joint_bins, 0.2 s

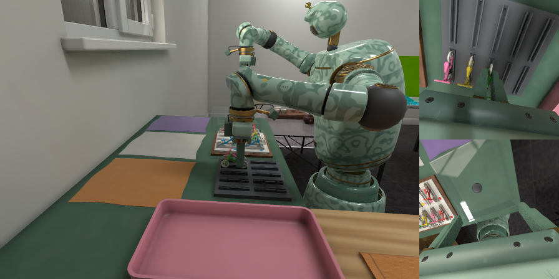R joints 139 25 -98 101 -97 110 -141, 494 -75 198, 0 0 -100, 0 -100 0, 110. L joints 88 84 -65 106 129 -117 -113, 470 469 53, -1 0 -100, -9 100 0, 8. Torso joints 150. Base. Camera 441 1092 346, 17 -92 -35, -98 -18 1

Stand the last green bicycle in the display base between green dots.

128 128 128 128 128 128 128 255 137 127 133 127 143 109 139 16 128 128 128 128
